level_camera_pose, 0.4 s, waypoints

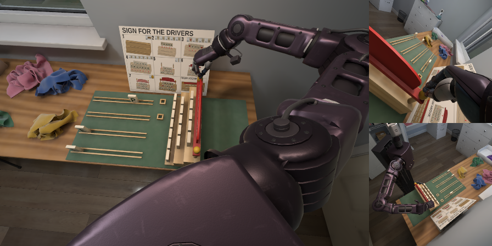R 63 433 422, 0 100 0, -100 0 8, 0, tips 12 38 104, 21 41 105, 5 44 104, -8 35 51, -18 33 46. Base. Head -32 64. Camera 656, 0 90 44, 100 0 0
R516608355500600500400500508000t500500500i500500500m500500500r500500500l500500500 B500500500 E500500

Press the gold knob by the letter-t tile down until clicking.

R516607356500600500400500508000t502510497i498497499m500496499r500500498
